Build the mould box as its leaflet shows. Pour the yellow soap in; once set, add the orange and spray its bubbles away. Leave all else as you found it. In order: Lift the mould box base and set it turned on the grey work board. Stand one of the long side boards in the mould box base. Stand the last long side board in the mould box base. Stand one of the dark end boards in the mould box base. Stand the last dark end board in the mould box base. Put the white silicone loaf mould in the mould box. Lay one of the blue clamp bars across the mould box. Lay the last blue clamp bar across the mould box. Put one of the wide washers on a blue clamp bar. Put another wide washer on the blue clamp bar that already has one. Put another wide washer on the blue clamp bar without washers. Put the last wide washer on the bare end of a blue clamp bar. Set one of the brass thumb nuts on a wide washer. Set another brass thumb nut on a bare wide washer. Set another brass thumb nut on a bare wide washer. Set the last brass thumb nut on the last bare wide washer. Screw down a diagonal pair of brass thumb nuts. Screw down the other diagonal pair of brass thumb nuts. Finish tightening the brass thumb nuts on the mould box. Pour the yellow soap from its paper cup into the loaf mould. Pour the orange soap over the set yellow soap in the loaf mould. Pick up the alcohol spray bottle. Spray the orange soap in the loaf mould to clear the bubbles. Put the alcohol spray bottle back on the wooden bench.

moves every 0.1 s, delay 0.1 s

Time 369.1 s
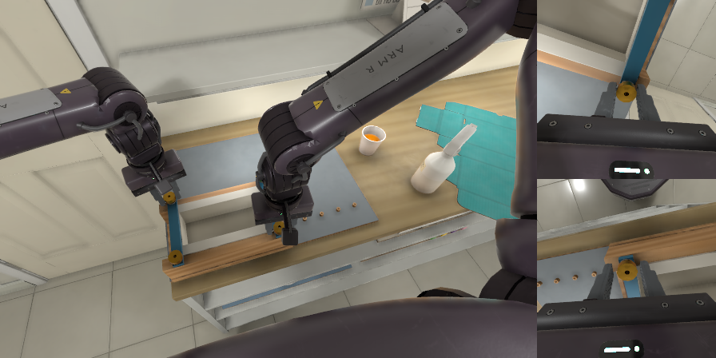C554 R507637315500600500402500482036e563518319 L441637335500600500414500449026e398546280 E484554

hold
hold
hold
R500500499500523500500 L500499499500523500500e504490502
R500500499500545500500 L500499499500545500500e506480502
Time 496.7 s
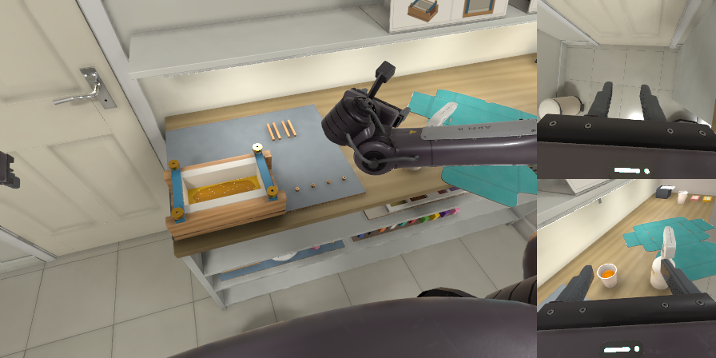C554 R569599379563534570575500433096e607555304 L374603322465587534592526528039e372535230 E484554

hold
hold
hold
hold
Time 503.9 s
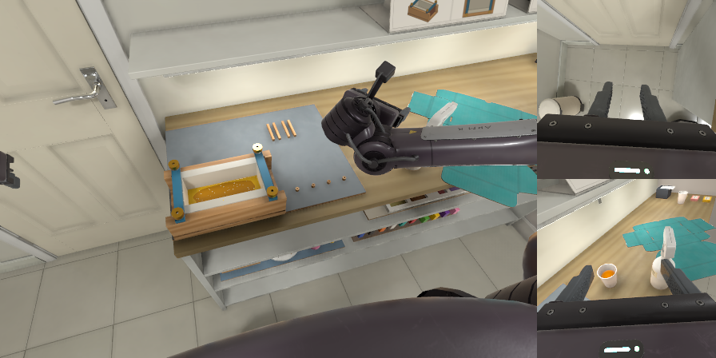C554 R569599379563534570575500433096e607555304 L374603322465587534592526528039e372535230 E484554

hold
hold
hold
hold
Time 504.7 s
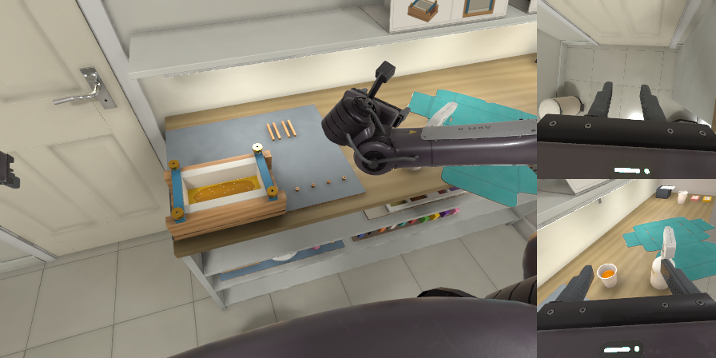C554 R569599379563534570575500433096e607555304 L374603322465587534592526528039e372535230 E484554

hold
hold
hold
hold
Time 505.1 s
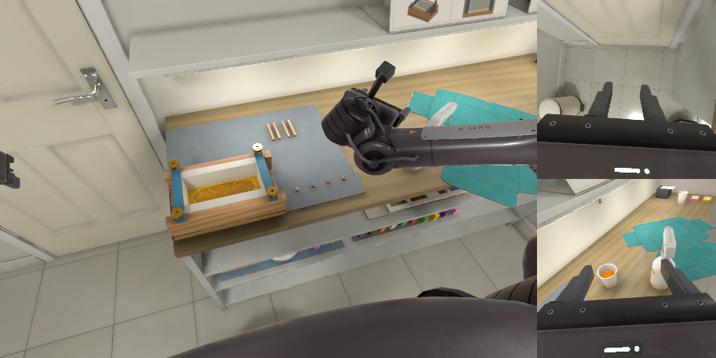C554 R569599379563534570575500433096e607555304 L374603322465587534592526528039e372535230 E484554

hold
hold
hold
hold
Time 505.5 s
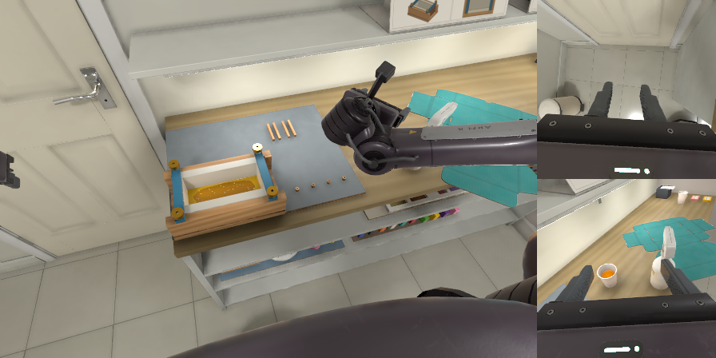C554 R569599379563534570575500433096e607555304 L374603322465587534592526528039e372535230 E484554

hold
hold
hold
hold
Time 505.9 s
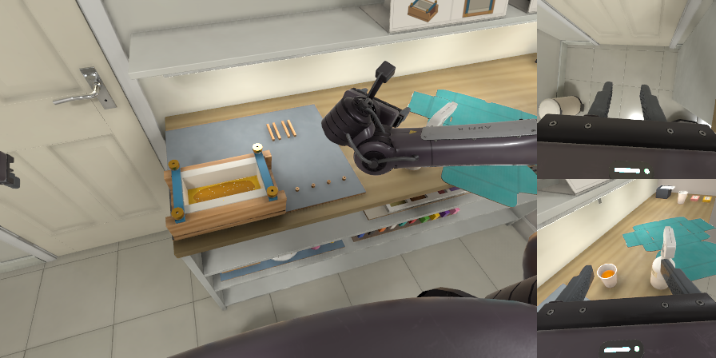C554 R569599379563534570575500433096e607555304 L374603322465587534592526528039e372535230 E484554

hold
hold
hold
hold
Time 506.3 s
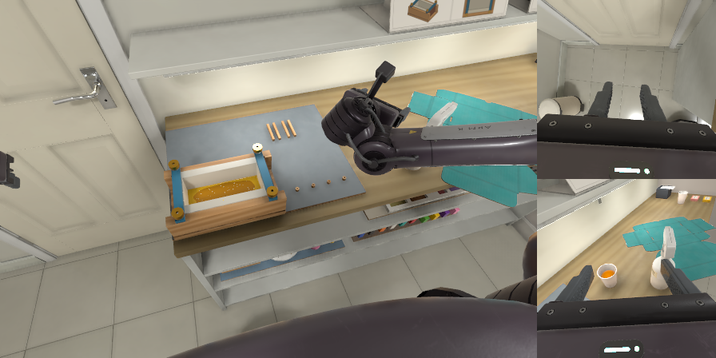C554 R569599379563534570575500433096e607555304 L374603322465587534592526528039e372535230 E484554

hold
hold
hold
hold
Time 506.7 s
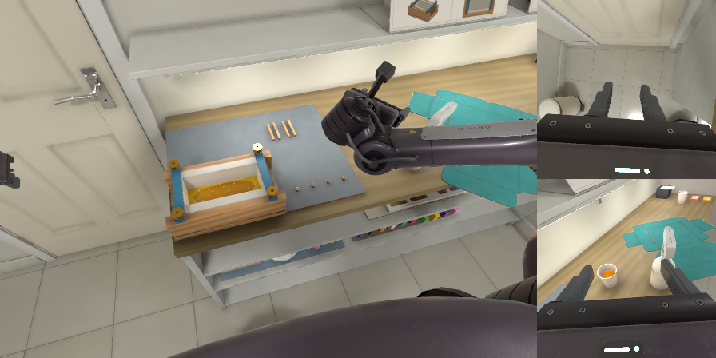C554 R569599379563534570575500433096e607555304 L374603322465587534592526528039e372535230 E484554

hold
hold
hold
hold
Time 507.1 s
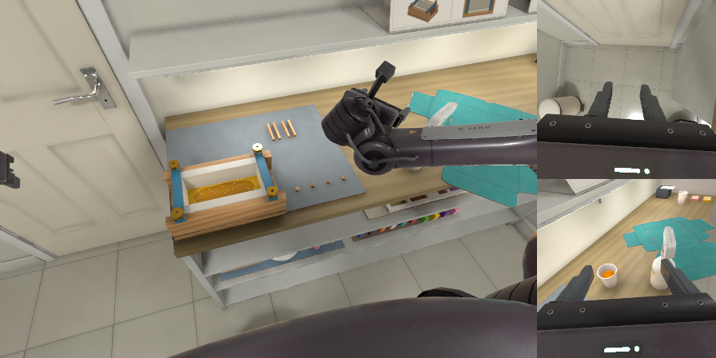C554 R569599379563534570575500433096e607555304 L374603322465587534592526528039e372535230 E484554

hold
hold
hold
hold
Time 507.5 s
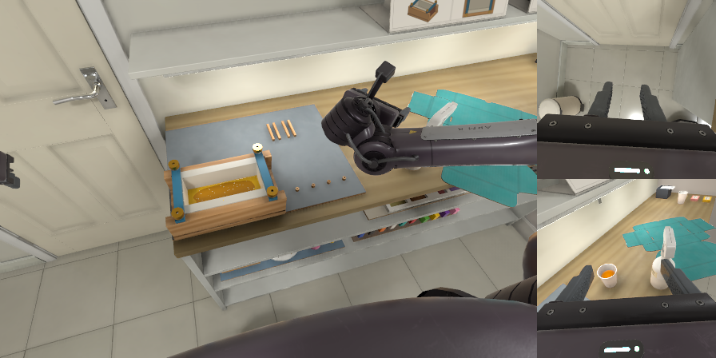C554 R569599379563534570575500433096e607555304 L374603322465587534592526528039e372535230 E484554

hold
hold
hold
hold
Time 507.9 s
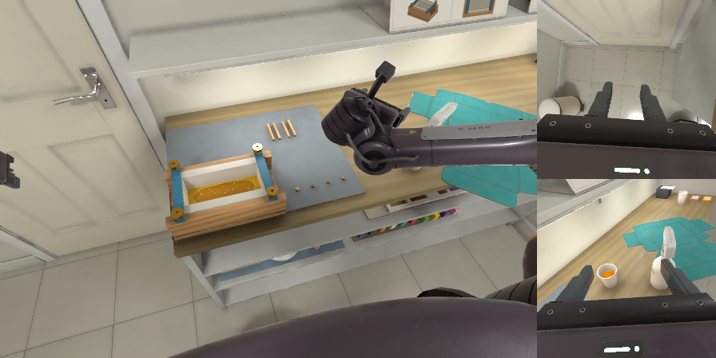C554 R569599379563534570575500433096e607555304 L374603322465587534592526528039e372535230 E484554

hold
hold
hold
hold
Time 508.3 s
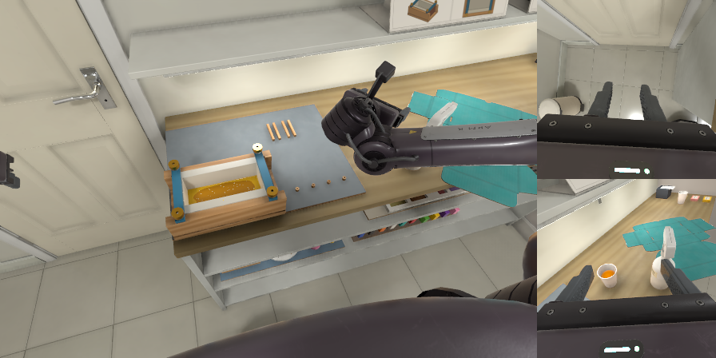C554 R569599379563534570575500433096e607555304 L374603322465587534592526528039e372535230 E484554

hold
hold
hold
hold
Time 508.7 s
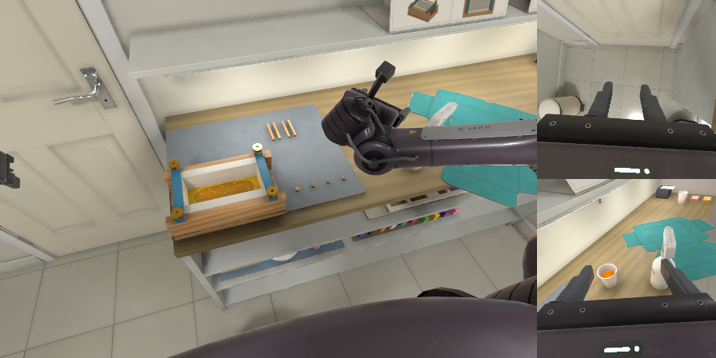C554 R569599379563534570575500433096e607555304 L374603322465587534592526528039e372535230 E484554

hold
hold
hold
hold
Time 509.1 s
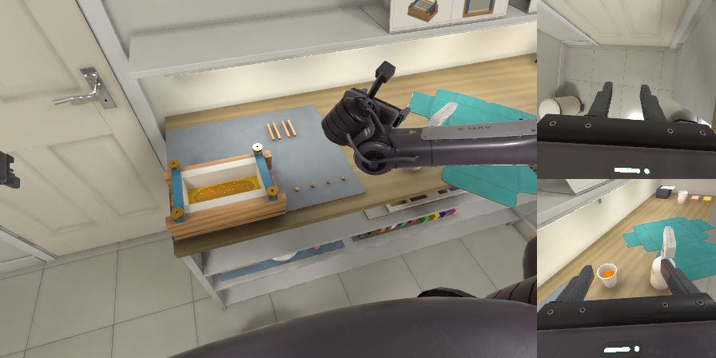C554 R569599379563534570575500433096e607555304 L374603322465587534592526528039e372535230 E484554

hold
hold
hold
hold
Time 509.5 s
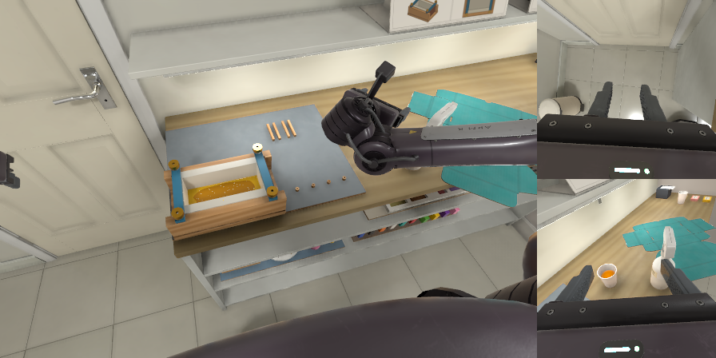C554 R569599379563534570575500433096e607555304 L374603322465587534592526528039e372535230 E484554

hold
hold
hold
hold
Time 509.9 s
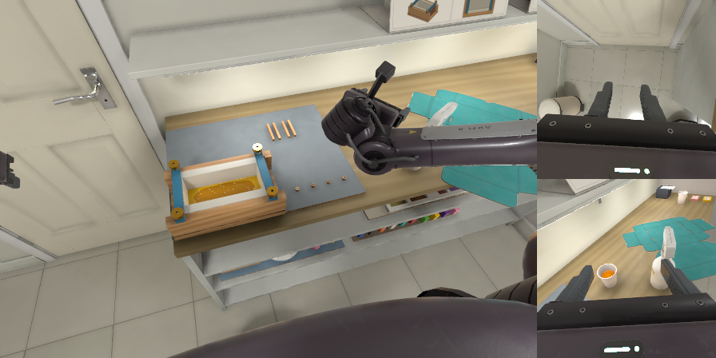C554 R569599379563534570575500433096e607555304 L374603322465587534592526528039e372535230 E484554

hold
hold
hold
hold
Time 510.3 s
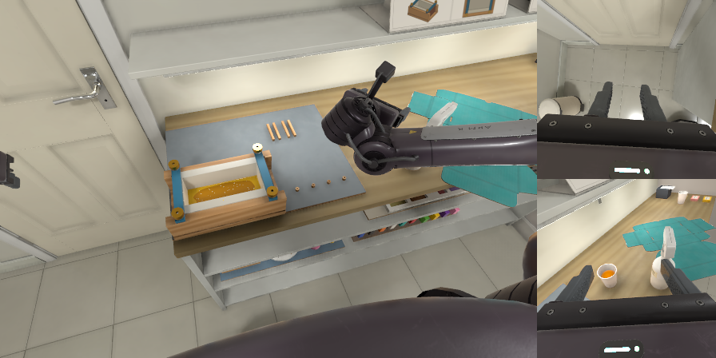C554 R569599379563534570575500433096e607555304 L374603322465587534592526528039e372535230 E484554

hold
hold
hold
hold
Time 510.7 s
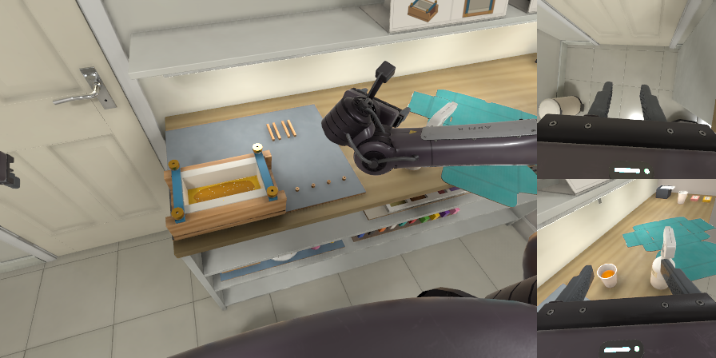C554 R569599379563534570575500433096e607555304 L374603322465587534592526528039e372535230 E484554

hold
hold
hold
hold
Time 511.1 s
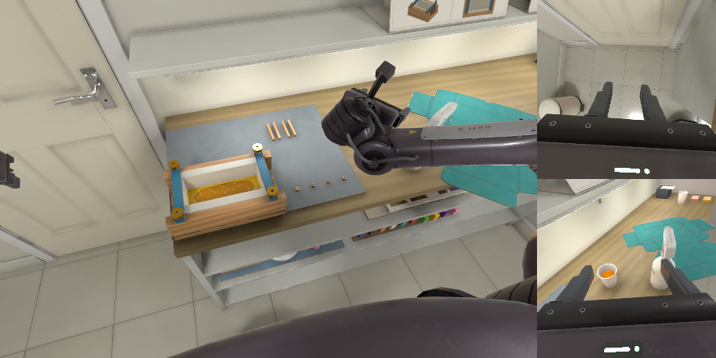C554 R569599379563534570575500433096e607555304 L374603322465587534592526528039e372535230 E484554

hold
hold
hold
hold
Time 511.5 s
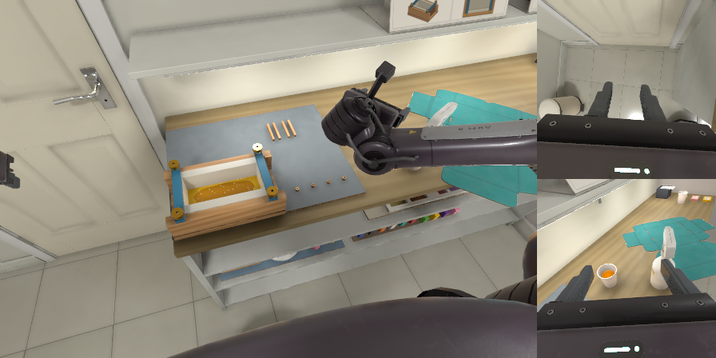C554 R569599379563534570575500433096e607555304 L374603322465587534592526528039e372535230 E484554

hold
hold
hold
hold
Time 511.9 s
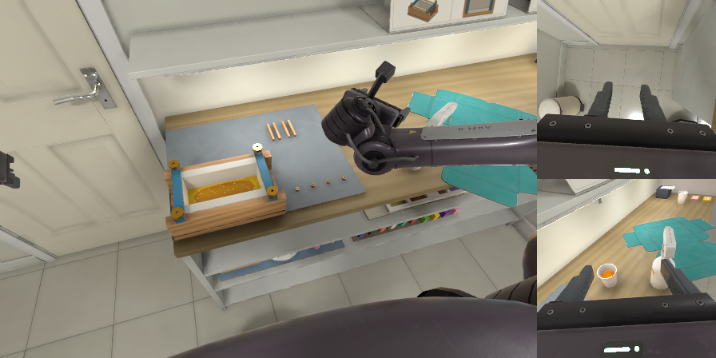C554 R569599379563534570575500433096e607555304 L374603322465587534592526528039e372535230 E484554

hold
hold
hold
hold
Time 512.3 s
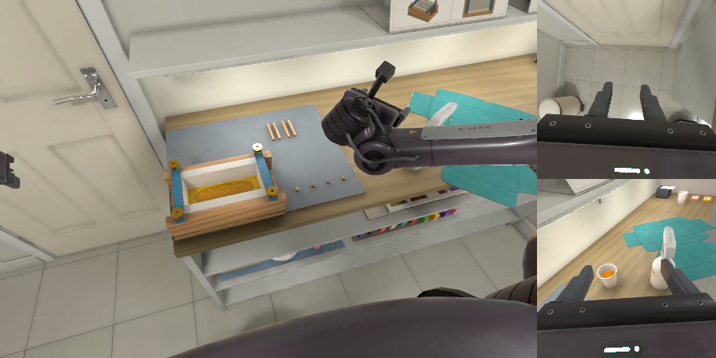C554 R569599379563534570575500433096e607555304 L374603322465587534592526528039e372535230 E484554

hold
hold
hold
hold
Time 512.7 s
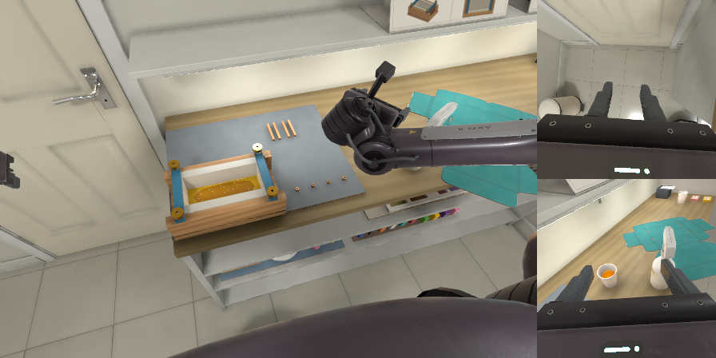C554 R569599379563534570575500433096e607555304 L374603322465587534592526528039e372535230 E484554

hold
hold
hold
hold
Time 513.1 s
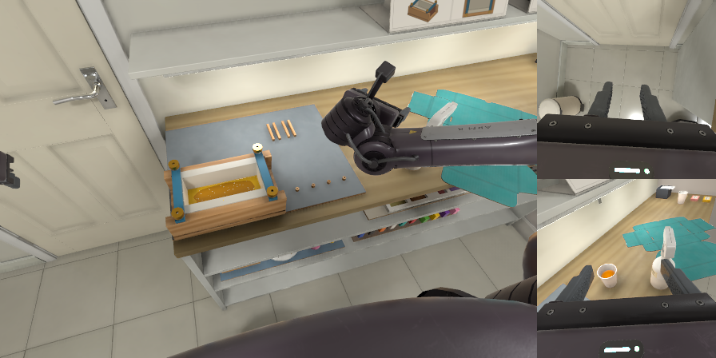C554 R569599379563534570575500433096e607555304 L374603322465587534592526528039e372535230 E484554

hold
hold
hold
hold
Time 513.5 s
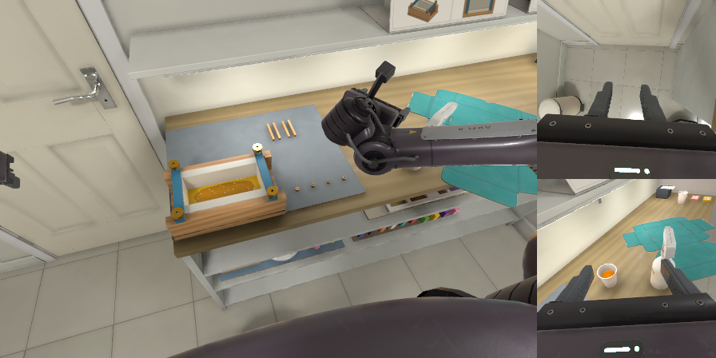C554 R569599379563534570575500433096e607555304 L374603322465587534592526528039e372535230 E484554

hold
hold
hold
hold
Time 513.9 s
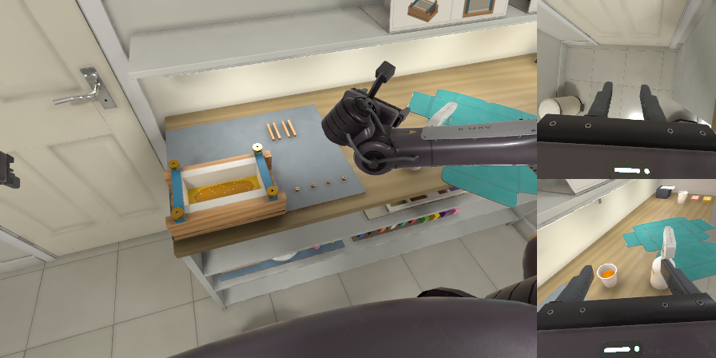C554 R569599379563534570575500433096e607555304 L374603322465587534592526528039e372535230 E484554

hold
hold
hold
hold
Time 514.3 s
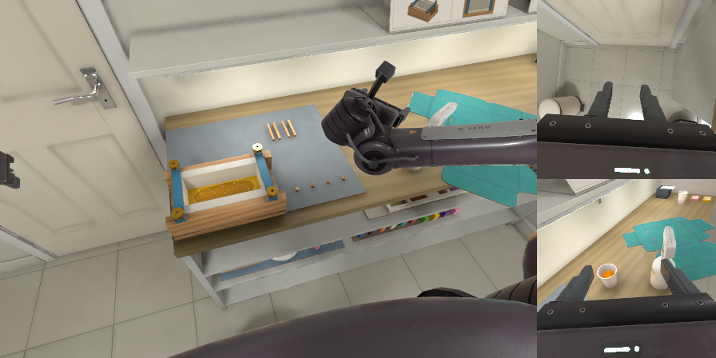C554 R569599379563534570575500433096e607555304 L374603322465587534592526528039e372535230 E484554

hold
hold
hold
hold
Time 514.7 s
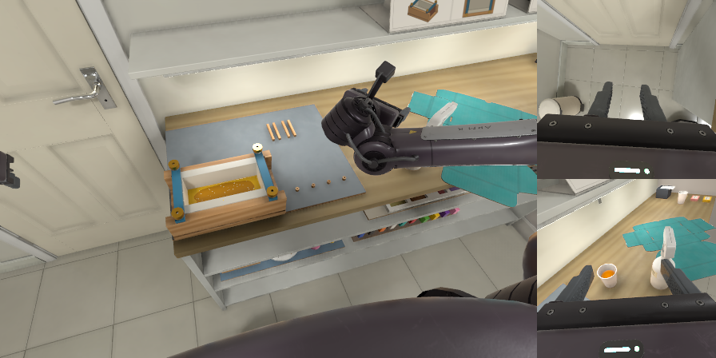C554 R569599379563534570575500433096e607555304 L374603322465587534592526528039e372535230 E484554

hold
hold
hold
hold
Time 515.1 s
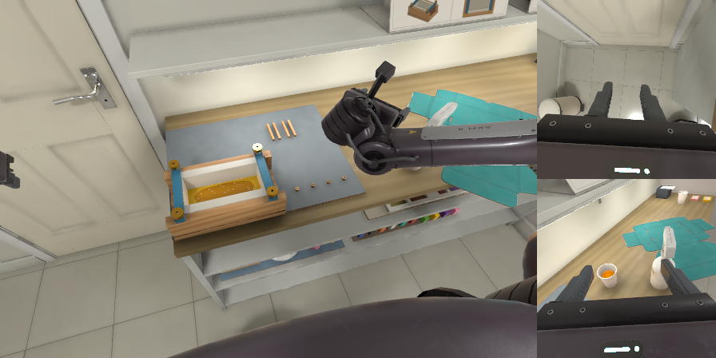C554 R569599379563534570575500433096e607555304 L374603322465587534592526528039e372535230 E484554

hold
hold
hold
hold
